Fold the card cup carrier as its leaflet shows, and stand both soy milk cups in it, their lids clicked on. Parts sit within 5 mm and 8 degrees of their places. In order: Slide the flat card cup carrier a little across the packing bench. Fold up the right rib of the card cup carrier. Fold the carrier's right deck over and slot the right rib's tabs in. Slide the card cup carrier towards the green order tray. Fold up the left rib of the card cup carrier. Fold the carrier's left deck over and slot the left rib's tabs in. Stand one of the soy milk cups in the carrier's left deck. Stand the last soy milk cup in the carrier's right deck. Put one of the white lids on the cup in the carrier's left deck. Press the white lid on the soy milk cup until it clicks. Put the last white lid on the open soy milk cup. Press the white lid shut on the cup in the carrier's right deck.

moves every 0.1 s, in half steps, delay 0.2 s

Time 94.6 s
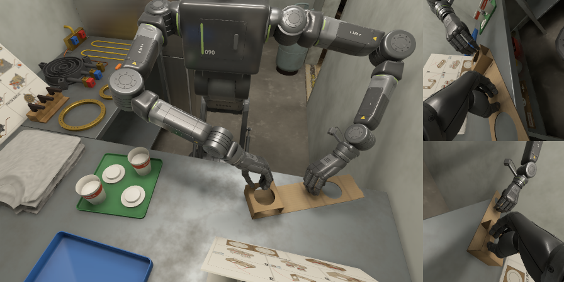C550 R536675349515593468598491519014t514534624i521564626m504562625r487563622l472565609e436610389 L589689352499594465598508519017t513470624i521438625m504438625r488437622l472435609e644602426

R438506500t503495501 L440502500
R436504500t503494501 L436502500500502502500t504498500i500498501
R436504500502502500500t503493502i500500501 L436502500t504497500
R436504500t503493502i500501501e454502521 L436502500
R438506500t503492502e458500520 L438502500t504497500i500498501e482508464
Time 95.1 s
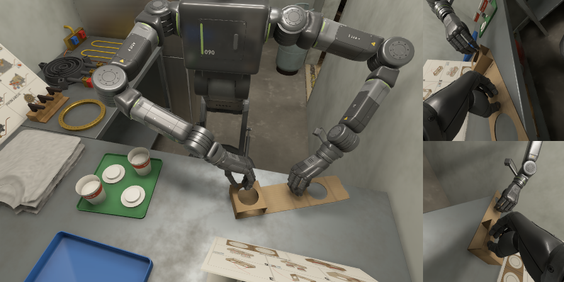C550 R521675349514593467598491518012t514534623i521561625m504562625r487563622l472565609e424610393 L574689352498593464598509518016t514469624i521439625m504438625r488437622l472435609e641605420

R444506502 L444502502
R452506501t503492502 L452504501502502500500t505498499
R458506500t504492502 L460504502
R466506501 L468504501
R476506502 L478504502500500500500t504497500
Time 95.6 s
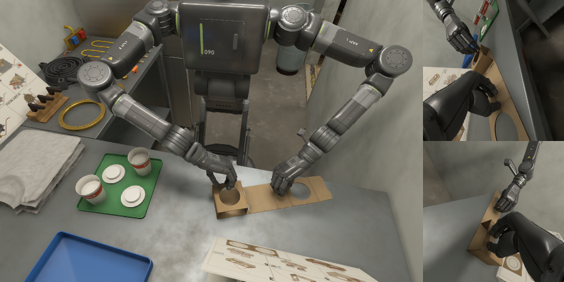C550 R507675349514593467598491518014t514533624i521562626m504562625r487563622l472565609e414610398 L560689351498594465598508517016t515469624i521438626m504438625r488437622l472435609e637608412

Rt504492501
hold
hold
Li501499499
Rt504493502 L496500502
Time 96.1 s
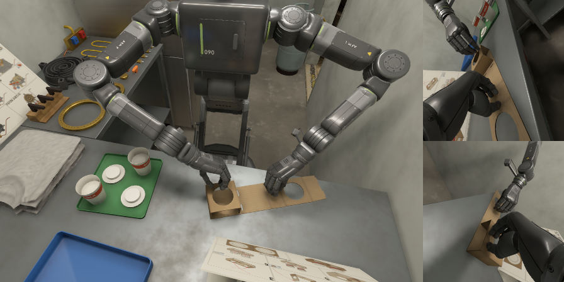C550 R504675349514593467598491518016t515531624i521562626m504562625r487563622l472565609e412610399 L557688351498594465598509517016t516468625i521437626m504438625r488437622l472435609e637609411

R494504501 L496492502t503498499
R494498501 L504478502506500501500i499501500
R496494500 L516462498514500503500t500499499
R498488502500502500500t503496501 L532456499526502501500t497502500
R502484502 L548456501539504504500t497502501
R502484502t498504499 L549460503541504506500
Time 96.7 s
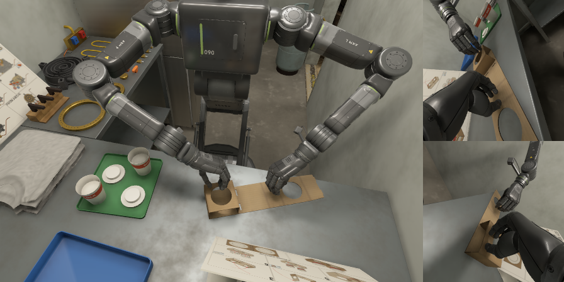C550 R504674349514594468598491518021t518526626i521562626m504562625r487563622l472565609e412609399 L559684351497596472598508517014t518466624i521438625m504438625r488437622l472435609e638605413

R502488504t497506499 L534470503533502505500
R500492502t497505499 L518482502518502502500
L506492503508500501500
hold
L498498502
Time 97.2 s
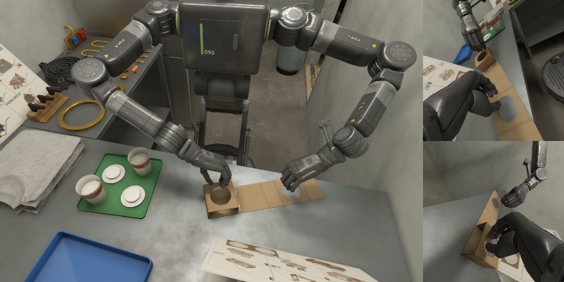C550 R505672349514594468598491517017t516530625i521562626m504562625r487563622l472565609e412608399 L569677353493600498598507516015t515468625i521438625m504438625r488437622l472435609e638603413

hold
Lt499501500i500498501
Lt499509502i500489503m500505496r500504498l500501500
Lt499524502i497474502m501518478r501517486l503511495
Lt500535500i495465499m502518462r502522468l507524480
Lt501533497i495470496m502511461r503517453l507525461
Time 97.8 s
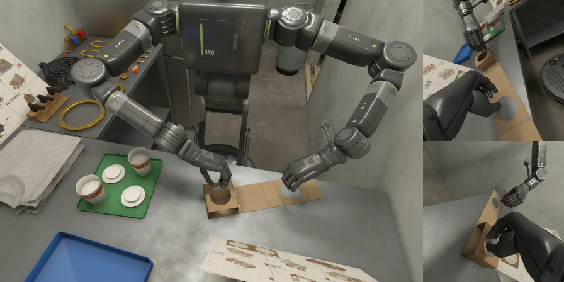C550 R505672349514594468598491517017t515531625i521562626m504562625r487563622l472565609e412608399 L569677353493600499598507517028t514479627i520424628m505447617r488445617l473439608e638603413

Lt501521496m501501474r501505463l502512460
Lr500497483l500502476
Lm500499496r500499496
Lr500500498l501500498
Lm500500499r500500498l501500498
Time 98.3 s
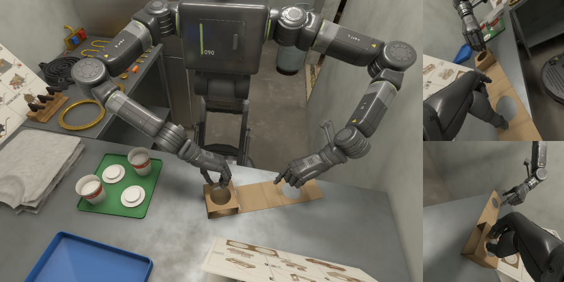C550 R505672349514594468598491517017t515531625i521562626m504562625r487563622l472565609e412608399 L569677353493600499598507517071t515512623i515395624m506457575r490460568l479462562e638603413

Lr500500498
hold
Lr500500499l500499499
hold
Lt500499500i500506501l500499499
L502500502t500494502i500511502
R498496502 L506502503t500489501i500515498
R498494504 L517504504t500486500i500513493
R498490504 L526508503498500502500t500489498i500512487
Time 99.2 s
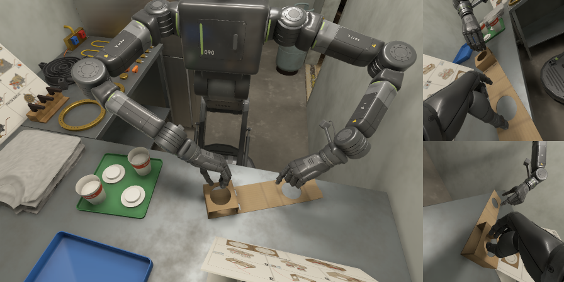C550 R505672349514594468598491517017t515531625i521562626m504562625r487563622l472565609e412608399 L570677353493600499598507517059t515506625i515407625m506457574r490460566l479461560e639603413

R496492502 L530510503t500491493i501510485
L533510505500500502500t500489486i500504492
R494498503 L531510505500500502500t501489487i500500499
R492502505 L530510503t500492499i501506497m500500498r500500499l500500499
R490506505500498500500 L531510505500500502500t499502501i500501498m500499500r499500500l500499500
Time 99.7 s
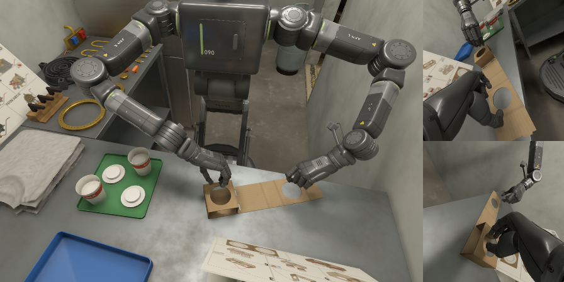C550 R504671349514594468598491517017t515531625i521562626m504562625r487563622l472565609e412608399 L578680353491600499598509517032t516486612i516421610m506457574r490460566l479461560e640603417

R492510503 L531510505t499500499i500501500m500500501r499500500l500499500
R494510503e500502500 L529512505t500490492i501507498m500500498r500500498l500500498
R496508502 L527512505t500500495i500499499m500501500r501500500l500501500
R496506502 L525512506t500502497m500500501
R498508502 L523512506
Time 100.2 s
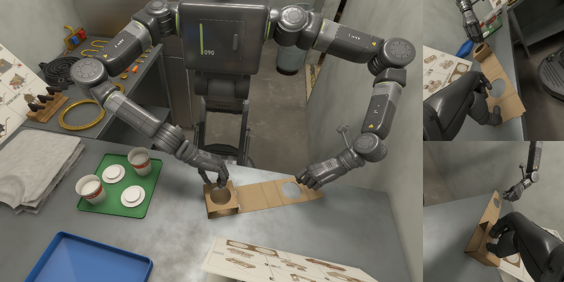C550 R503673349514594468598491518017t515531625i521562626m504562625r487563622l472565609e411609400 L586684354490600499598510517022t516479608i517428607m506457573r490460565l478461558e641604419

R498508502 L521516506500500498500
R498506502 L521516506
R498506502 L515522505500500498500
R498506502t500501500 L510528503
R498508502 L502526502500500498500
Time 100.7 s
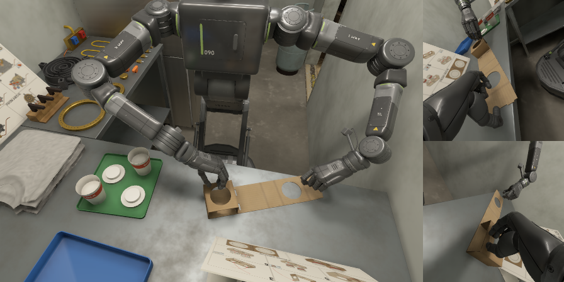C550 R503675349514594468598491518016t515531625i521562626m504562625r487563622l472565609e411610400 L592689355491600499598509517030t516484607i516422607m506456575r490460566l479461559e641604420

R498510500 L498522500500500496500
L498514500
R500510500t501500500 L498508500
L498506500
hold
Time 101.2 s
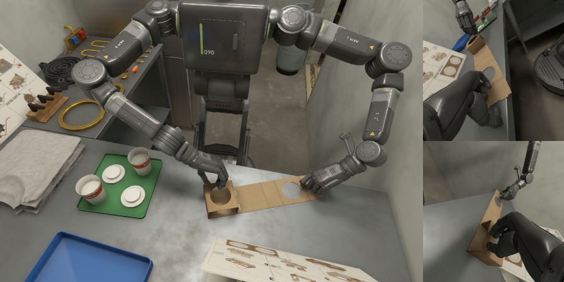C550 R502675349514593467598492517016t514532624i521562626m504562625r487563622l472565609e411610400 L592694355493600498598507517029t516484607i516422607m506456575r490460566l479461559e640606418

hold
L494504499t500501500
L490502497
Rt502501500 L484502498
L480500498500500502500
R498510500 L484490498501500508500
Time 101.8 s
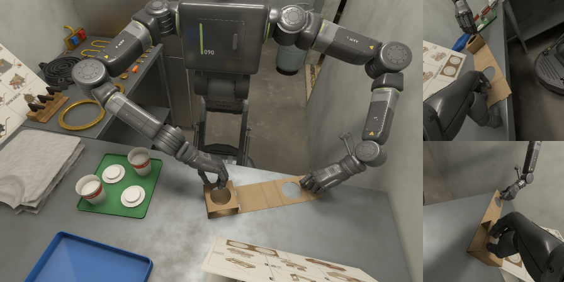C550 R503675350514593467598492518016t514531624i521562626m504562625r487563622l472565609e411610400 L592694355493600498598507517030t516484607i516422607m506456575r490460566l479461559e640607418

L490476497497500514500
L492456497496500522500t501500500
L488440499495500529500
R498510502502500498500t502501500 L484430498495500531500t500498499
L478426498495500533500
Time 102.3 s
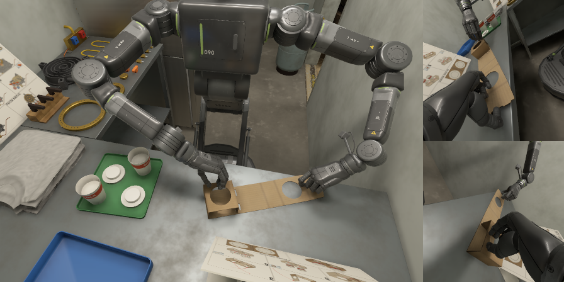C550 R503675349513594467598492518016t515531624i521562626m504562625r487563622l472565609e411610400 L589687355481598496597519517032t516486608i516422607m506456575r490460566l479461559e642605421

L470426497495502533500t500497499
L463432496495502533500t500497499
Rt503502500 L459436494495500529500t500497499
Rt504502500 L465440495496500520500t500499500
L488454503t500501500
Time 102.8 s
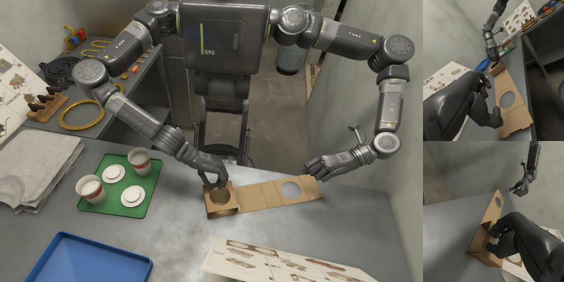C550 R502675349514594467598491517016t514532624i521562626m504562625r487563622l472565609e411610400 L582669354454589492587546515029t516483607i516422607m506456575r490460566l479461559e643603424

Rt504501500 L513474513500500500500
L535512525503500492500
L544546534505500485500
Rt504501500 L540572534504500481500
Rt505501500 L531584533504500480500
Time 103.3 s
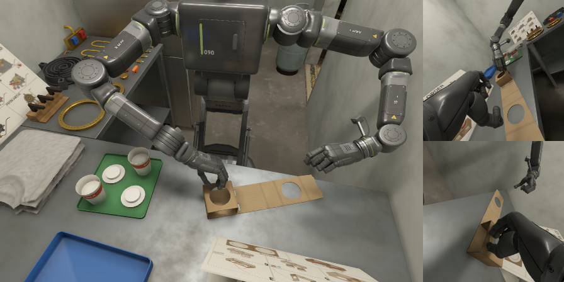C550 R502675349514593467598492517016t514532624i521562626m504562625r487563622l472565609e411610400 L583664357452588492586548515029t516484607i516422607m506456575r490460566l479461559e645600428

L519586528502500480500
L510580521502500482500
L503562514503500488500
L499538508501500494500
L498516502500500496500
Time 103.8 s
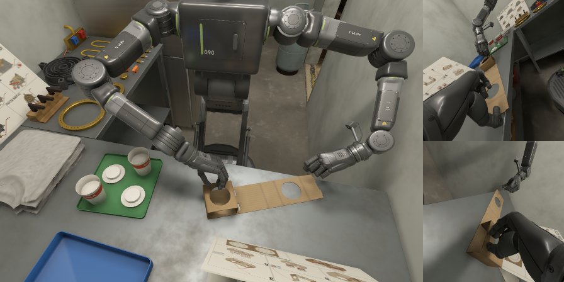C550 R503675349514593467598492517016t514531624i521562626m504562625r487563622l472565609e411610400 L591686364468594494593533517029t516484607i516422607m506456575r490460566l479461559e644603427

hold
Rt505502500 L498498500
hold
hold
hold
Rt506502500
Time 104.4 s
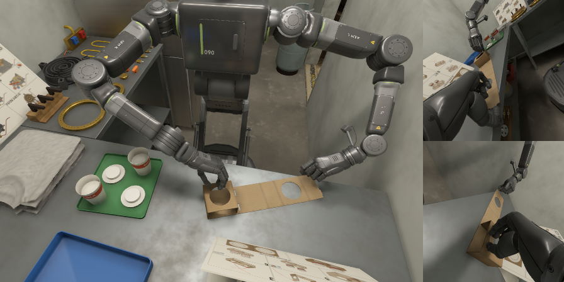C550 R502675349514593467598492517016t515531624i521562626m504562625r487563622l472565609e411610400 L591690365470595494594531517029t516484607i516422607m506456575r490460566l479461559e644604426

L500498498
hold
R500510504
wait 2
L498500496502500498500
L497502492501500494500
L497506486501500490500
Rt505502501 L496508482503500488500
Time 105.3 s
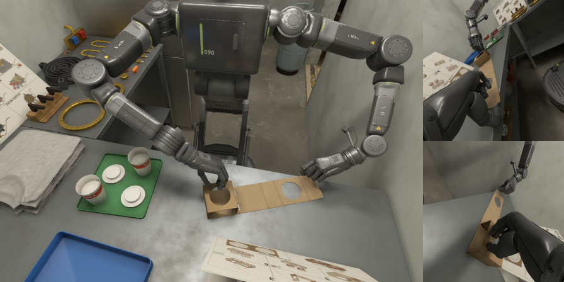C550 R503675349514593467598492517016t515531624i521562626m504562625r487563622l472565609e411610400 L591690364472596495594529517029t516484607i516422607m506456575r490460566l479461559e644605426

L498508480503500486500
L498506478503500486500
L498506478503500486500
Rt505501499 L498508478503500486500
L498508478501500486500
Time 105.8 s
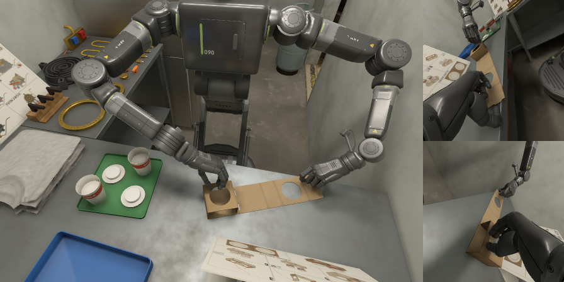C550 R503675349514593467598492517016t515532625i521562626m504562625r487563622l472565609e411610400 L591692359483599497597517517029t516484607i516422607m506456575r490460566l479461559e642607422

L496506480501500488500
L491506487501500492500
L485504491e492500483
L485496495500500502500t499501500
L490486499499500510500
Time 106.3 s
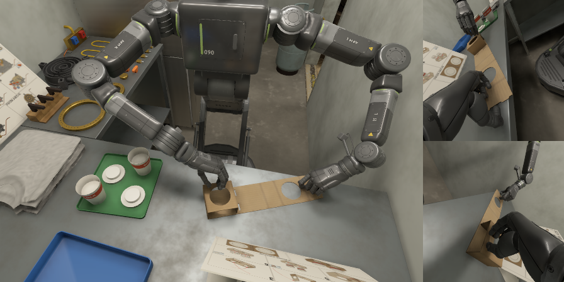C550 R503675349514593467598492517016t515531624i521562626m504562625r487563622l472565609e411610400 L590694354493600498598508517029t516484607i516422607m506456575r490460566l479461559e640607417

Rt505502500 L492464501496502519500
L490444501495502527500
L484430500495500531500t499499500
L478426498495500533500
L472424497493502535500t500497499
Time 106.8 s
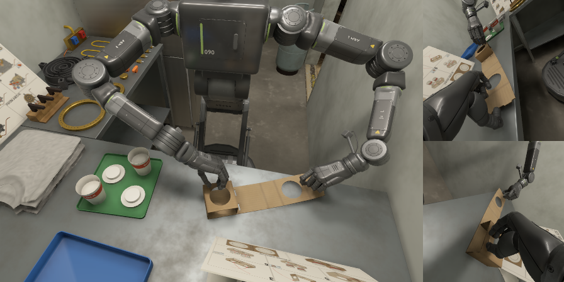C550 R503675349514593467598492517017t515531624i521562626m504562625r487563622l472565609e411610400 L588683354475597495595525517032t516486608i516422607m506456575r490460566l479461559e642605421

Rt505503500 L466428497493502535500
L459432496495500531500
Rt504503500 L457436496499500526500t501497499
L476450502
Rt504503499 L501470510500502504500
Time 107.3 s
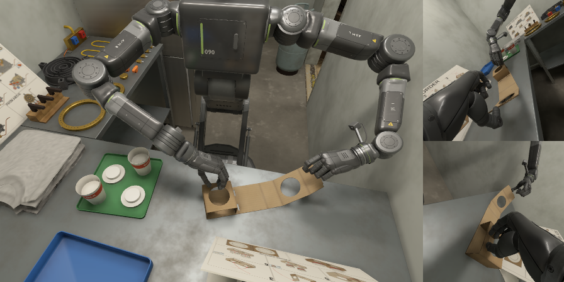C550 R503675349514593467598492517016t515531625i521562626m504562625r487563622l472565609e411610400 L579665353450586491585550515029t515484607i516422607m506456575r490460566l479461559e643603424

L528506523501500492500t500501500
L545542532503500486500
Rt504501500 L544568536502500482500
L534582535504500480500
L521588528504500480500t500501500
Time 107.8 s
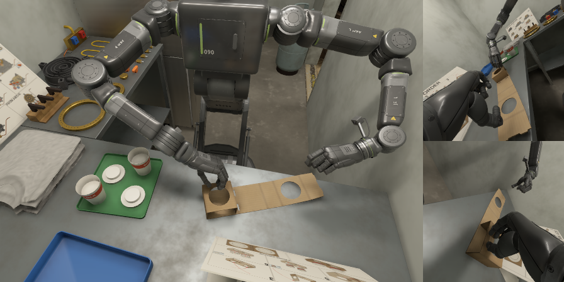C550 R502675349514593467598492517016t515532624i521562626m504562625r487563622l472565609e411610400 L586670359457590492588544515029t516483607i516422607m506456575r490460566l479461559e645600428

Rt504502500 L510586523502500482500
L504564516501500488500
L501538508501500492500
L498518504
hold
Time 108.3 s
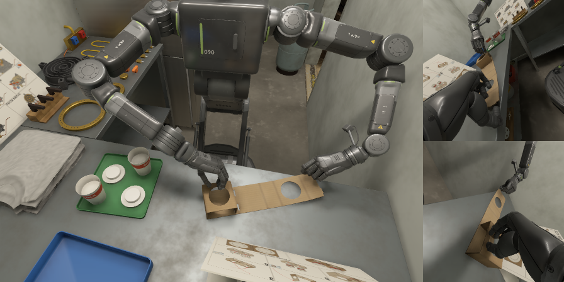C550 R503675349514593467598492517016t515532624i521562626m504562625r487563622l472565609e411610400 L590689364469595494593532516030t516484607i516422607m506456575r490460566l479461559e644604426

hold
hold
L492502497500500496500
L481504494501500494500
L467504493501500492500
L463502492503500490500
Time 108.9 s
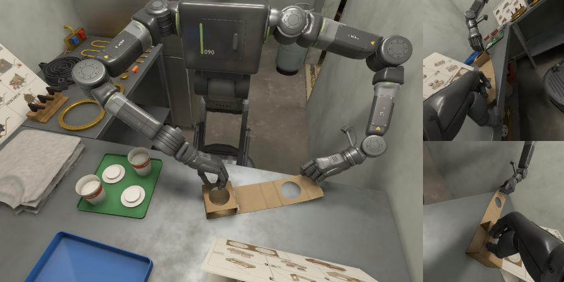C550 R503675349514593467598492517016t515531624i521562626m504562625r487563622l472565609e411610400 L589690364471596494594529516030t516484607i516422607m506456575r490460566l479461559e643605425

L467498495504502480500
L476496498507502467500
L484494498506500461500
Rt503501500 L488496497506498457500
L490500499508500455500
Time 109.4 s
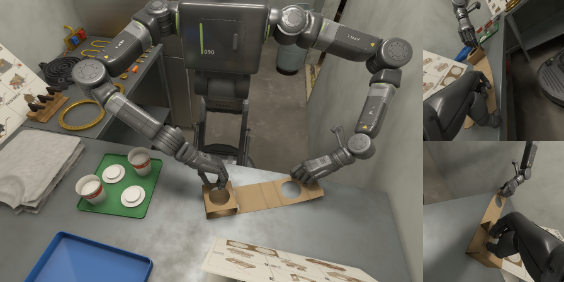C550 R503675349514593467598492517016t515532624i521562626m504562625r487563622l472565609e411610400 L583691363490599499598510516030t516484607i516422607m506456575r490460566l479461559e642605421

L488500499508500455500i500499502e482498458
L482500498508500455500e477500450
L476498496508500457500i499497503
L467498495508500463500t500498499i499495502
Rt504502501 L461496494505500471500i499495502
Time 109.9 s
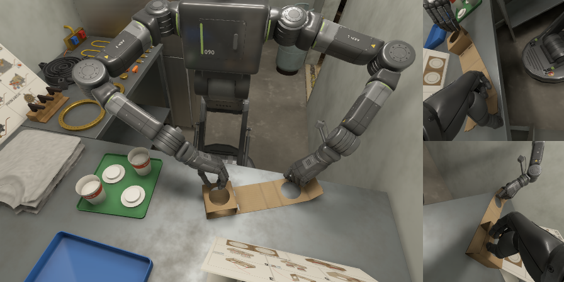C550 R503675349514593467598492517016t515531624i521562626m504562625r487563622l472565609e411610400 L582690363529596504594471516030t516485607i517425607m506456575r490460566l479461559e637604411

L457498494503500488500t499498499i499495502
L457502494500500504500t499498499
L461508496496500522500i499496501
Rt504501500 L465510495493500535500
L472512497494500543500t499498499
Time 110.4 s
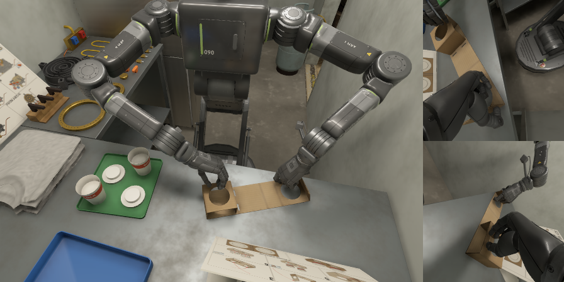C550 R503675349514593467598491517015t515532625i521562626m504562625r487563622l472565609e411610400 L572690361539592506590460515030t516484607i516422608m506456575r490460566l479461559e632607404

Rt504501499 L480512498494500543500i500500499
L488510499495500531500i500502499
L494506499496500520500i501503499
L496504500499500510500
L500502500500500504500
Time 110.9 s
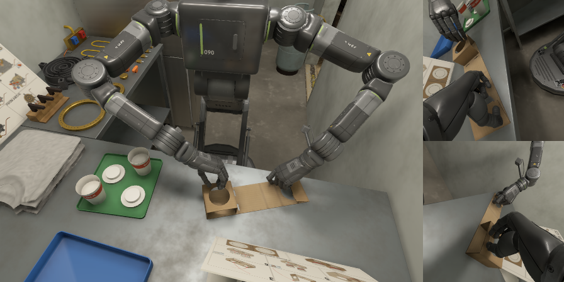C550 R503675349514593467598492517015t515532624i521562626m504562625r487563622l472565609e411610400 L566692360508600501598492517029t515483606i516420608m506456575r490460566l479461559e636609410

Lt500501500
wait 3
Rt504500500 Lt500501500
hold
Lt500502501
hold
L500502502
Rt504500501 L504500504503500492500t500502500
L508498503504500480500
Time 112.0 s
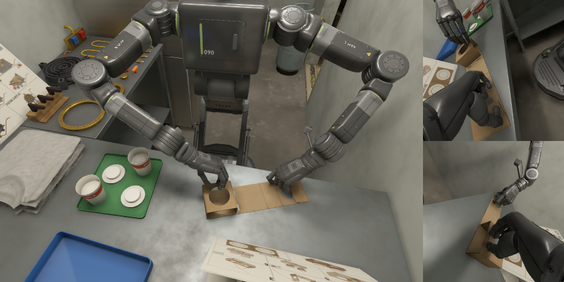C550 R503675349514593467598491517016t515532624i521562626m504562625r487563622l472565609e411610400 L565692360505600500598495517029t516483607i516422608m506456575r490460566l479461559e636609410

L515492505506500463500
L523488506509500453500
L537486504508500455500e485480471
L545486506505500467500e497482490
L539478508500500496500
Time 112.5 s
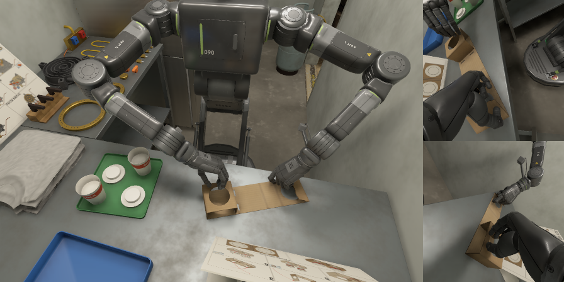C550 R503675349514593467598491517016t515532625i521562626m504562625r487563622l472565609e411610400 L571691361532594506593467516031t516485607i516422608m506456575r490460566l479461559e633606404

L529470507496500524500t500499500
L519462506492500545500
Rt503500500 L510460503492500557500
L506464501490500559500
L506468499490500559500
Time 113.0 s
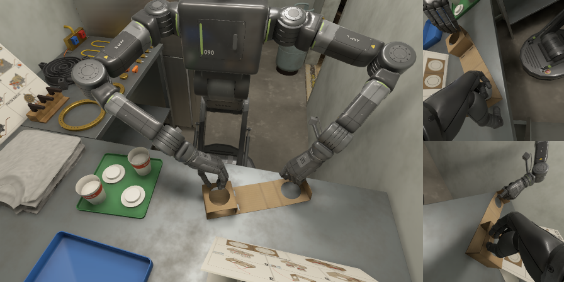C550 R503675349514593467598492517016t515531625i521562626m504562625r487563622l472565609e411610400 L579683362519598503597481516030t516484607i516422608m506456575r490460566l479461559e641602417

L504472500490500559500
L502474500489500555500
L502480498492500543500
L498486498495500529500
L496494498497500514500
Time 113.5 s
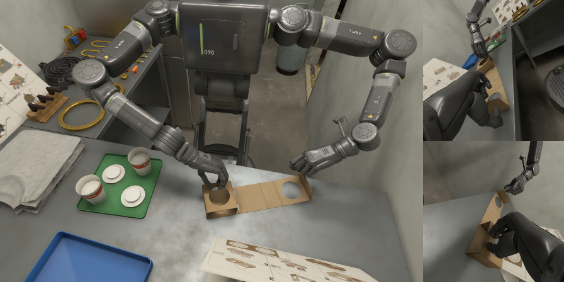C550 R503675349514593467598491517016t515531624i521562626m504562625r487563622l472565609e411610400 L578676362467594494593534516030t516484607i516422608m506456575r490460566l479461559e644601426

L496496500
hold
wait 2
Lt501502504i499497506m500500504r500500501
Lt502509512i500488514m499497520r500503512l501501504
Lt501518515i502479515m498475541r498489540l501499526
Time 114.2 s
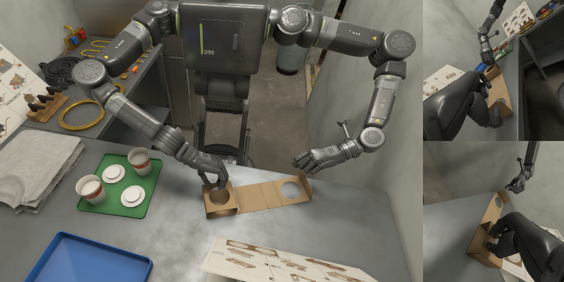C550 R503675349514593467598491517016t515531624i521562626m504562625r487563622l472565609e411610400 L578674362458591492589542515030t516484607i516422608m506456575r490460566l479461559e644601426

Lt498523510i504478508m498452542r496459553l497476546
Lt501518504i505487502m499444526r496434538l492441538
Lt499510500m500468509r500453515l492439514
Lm500482500r501478500l496465497
Rt504500501 Lt498501500r501489498l500488495
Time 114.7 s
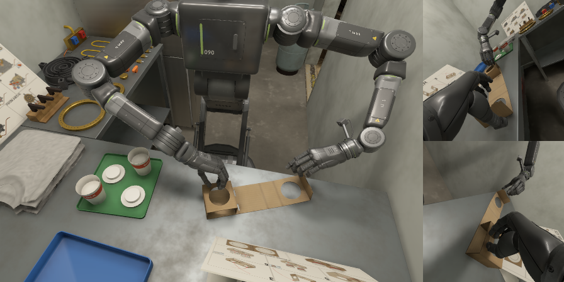C550 R503675349514593467598491517016t515531624i521562626m504562625r487563622l472565609e411610400 L578674362458591492589542515096t517511623i520394624m504404626r486410624l473421610e644601426

Ll501494497
L498500500t499492501i500507501m500504500r500501499l501502501
Rt504500500 L496508498500500502500t500489501i500509501m500506500r500507500l500504502
L494518499500500504500t500492501m500506501r500504500l500503502
L492528499500500504500i500503500m500506500r500504500l500503501
